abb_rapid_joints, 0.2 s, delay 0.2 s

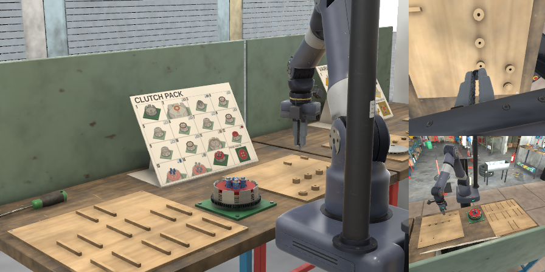R joints 29 33 91 0 57 -140, 444 -210 992, 0 -1 -100, -93 -36 0, 9. Torso joints 546. Base. Camera -756 1048 1422, 78 -58 -23, -60 -80 -2
MoveAbsJ [28.6,32.6,90.5,-0.4,56.6,-139.5], vmax, fine, tool0;
g_MoveTo 9.0;
Set_torso [546.3];
Set_base [0.0,0.0,0.0];

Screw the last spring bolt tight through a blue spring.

MoveAbsJ [19.5,28.2,97.6,0.1,54.2,-148.2], vmax, fine, tool0;
g_MoveTo 0.2;
Set_base [0.0,0.1,0.0];
